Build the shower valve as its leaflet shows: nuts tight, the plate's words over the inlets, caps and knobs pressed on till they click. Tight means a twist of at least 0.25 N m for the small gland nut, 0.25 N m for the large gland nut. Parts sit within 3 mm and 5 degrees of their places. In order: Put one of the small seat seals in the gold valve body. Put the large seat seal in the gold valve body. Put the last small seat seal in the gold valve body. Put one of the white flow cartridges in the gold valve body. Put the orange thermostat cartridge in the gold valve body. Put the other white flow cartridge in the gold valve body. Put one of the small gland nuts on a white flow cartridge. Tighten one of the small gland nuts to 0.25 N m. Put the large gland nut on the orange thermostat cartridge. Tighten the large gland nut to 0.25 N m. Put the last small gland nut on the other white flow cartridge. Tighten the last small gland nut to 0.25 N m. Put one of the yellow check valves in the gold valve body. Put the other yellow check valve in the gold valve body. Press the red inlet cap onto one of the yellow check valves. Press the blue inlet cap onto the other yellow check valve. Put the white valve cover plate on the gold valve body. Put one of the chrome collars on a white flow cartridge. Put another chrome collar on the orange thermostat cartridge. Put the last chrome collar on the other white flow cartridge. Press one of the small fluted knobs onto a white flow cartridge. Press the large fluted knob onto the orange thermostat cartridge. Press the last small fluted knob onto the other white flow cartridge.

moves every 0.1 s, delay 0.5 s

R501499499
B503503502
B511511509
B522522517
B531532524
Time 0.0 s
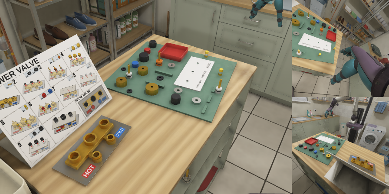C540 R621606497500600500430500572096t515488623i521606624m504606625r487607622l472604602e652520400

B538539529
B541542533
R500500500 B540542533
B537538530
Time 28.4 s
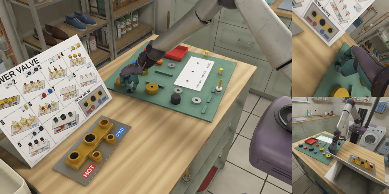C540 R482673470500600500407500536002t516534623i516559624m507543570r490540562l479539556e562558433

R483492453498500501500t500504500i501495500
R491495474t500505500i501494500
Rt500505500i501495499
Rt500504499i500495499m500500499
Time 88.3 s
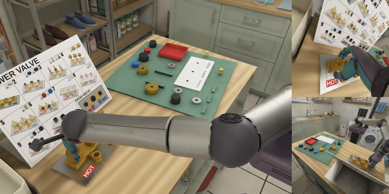C540 R442665378501600499435501576056t515511624i524582625m506582625r490540564l478539556e542589330

R500496498499447501500l501500501
R499495498499443501500l501500501
R498494499498440502500e489511581
R499495500498438502500
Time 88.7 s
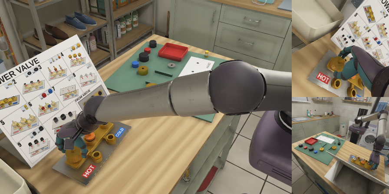C540 R443666378502600500403502525056t515511624i524582625m506582625r490540566l478539558e540567349

R500496500498438501500
R501498501498438500500
R501498502499444500500
R502499502499452500500
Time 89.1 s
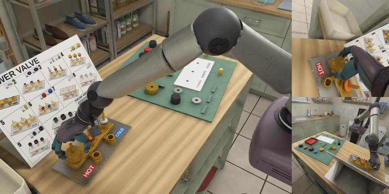C540 R443666378502600501405502470056t515511624i524582625m506582625r490540566l479539559e538560374

R503499502499468500500
R503499502499483500500
hold
hold
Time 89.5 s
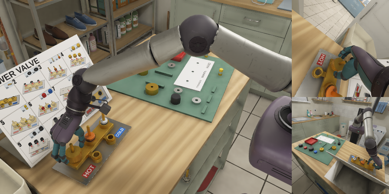C540 R442665377500600501457501410056t515511624i524582625m506582625r490540566l479539559e531577393

hold
R502500500t500504500i500496500m500496500
Rt500506500i500495500m500495500
Ri500495500m500495500
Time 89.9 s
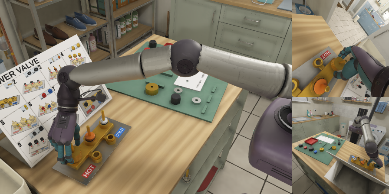C540 R442665378500600500484500401056t515511624i524582625m506582625r490540566l479539559e528589395

Rt500504500i500495500m500495500
Rt500504500i500495500m500499500
Ri499500500m500501500
Rt500499501i499500500m500499500
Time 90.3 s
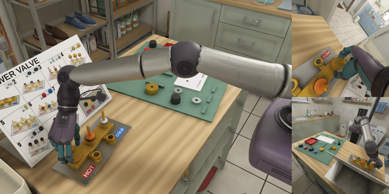C540 R442665378500600500484500401052t515513624i524580625m506580625r490540566l479539559e527590395

R502499500500502500500t501512498i499493499m500492498r500500499l500500499
R501499500500513500500t502526494i499485498m499485496r500500497l500500497
R501499500500527500500t503535489i498481496m499481494
R502499500500543500500r500500497e516443491
R502499500501553500500t503536488i498481495m500481494r500500497l501501498
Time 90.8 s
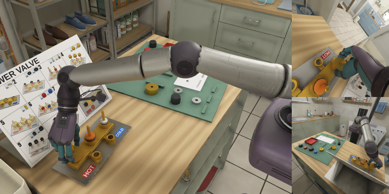C540 R442665378500600500484500401044t515518624i524576625m506577625r490540566l479539559e527590395

R501499501501559500500l501501498
R501499501501561500500r500500497l501501498
R502500501501561500500t504537487r500500497l500500498
R502501502501560500500e511484426
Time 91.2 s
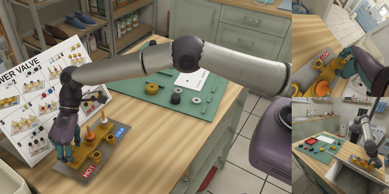C540 R442665378500600500466500406040t515520624i524574625m506575625r490540563l479539557e530578394

R502501502501557501500r500501497l500500498
R502501502501553501500
R502501502502550500500
R502500502502549500500r499501499l500501499
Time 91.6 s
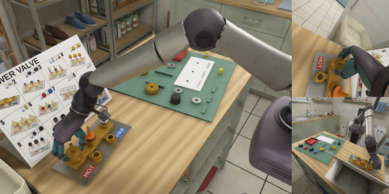C540 R442665377501600500418501443039t515520624i525573625m507574625r490540561l479540554e535565387

R501499501502549500500
R501499501502552500500
R501499501502555499500r500502499
R501499501502558499500
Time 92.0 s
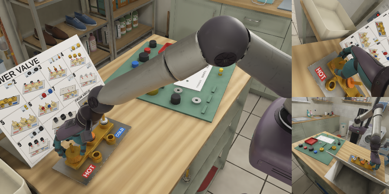C540 R442666377501600499400501509039t515520624i525574625m507575625r491541557l479540552e539562360

R502500501502559499500e478553521
R502500502502555499500
R502500502501547499500
R503500502501531499500
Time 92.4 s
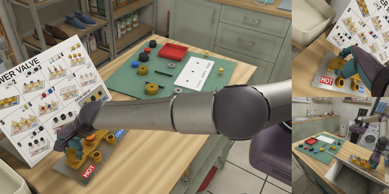C540 R442665377500600498422501563039t516520624i525573625m507574625r490541556l478541551e543582332

hold
hold
hold
hold
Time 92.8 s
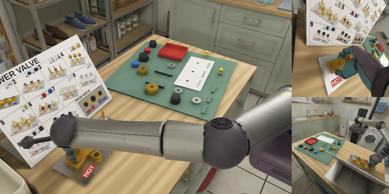C540 R442665377499600499480501598039t514519624i525573625m507574625r490543556l478541551e537601335

R503499502t504522495i498491498m499490497
R503498502t500502500i500499500m500499500
Rt500498500i500502500m500502500
R503498501501498499500t500497500i500504500m500504500
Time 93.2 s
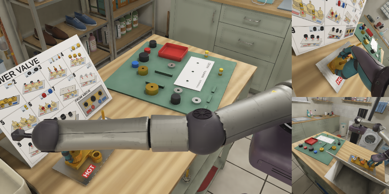C540 R442666377499600500507500600039t513519624i525572625m507574625r490543556l478541551e532605345

R503499500500487499500t500492499i500510500m500510500r500499502l500499502
R503500500500473499500t501494499i500508500m500507500r500498504l500499503e519492463
R503500499500457499500m500504500r500499503
R503499499501447500500t501501500i499501500r500499506l501499505
